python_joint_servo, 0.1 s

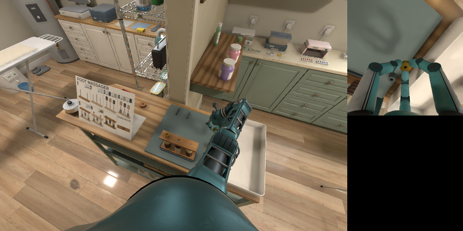R joints 28 49 41 39 -98 79, 579 -182 78, 1 0 -100, -25 -97 0, 19, tips 0 -17 152, 16 9 152, -15 9 152. Torso joints 750. Base. Camera 104 9 797, 60 7 -79, 12 -99 0
arm.servo_j([0.480, 0.851, 0.713, 0.687, -1.709, 1.387])
arm.gripper.move(0.019)
arm.move_thumb(0.000, -0.017, 0.152)
arm.move_index(0.016, 0.009, 0.152)
arm.move_middle(-0.015, 0.009, 0.152)
torso.move(0.750)
base.move(0.000, 0.000, 0.000)

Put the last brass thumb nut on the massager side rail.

arm.servo_j([0.474, 0.885, 0.713, 0.675, -1.804, 1.329])
arm.gripper.move(0.004)
arm.move_thumb(0.000, 0.007, 0.139)
arm.move_index(-0.012, -0.007, 0.132)
arm.move_middle(0.012, -0.007, 0.133)
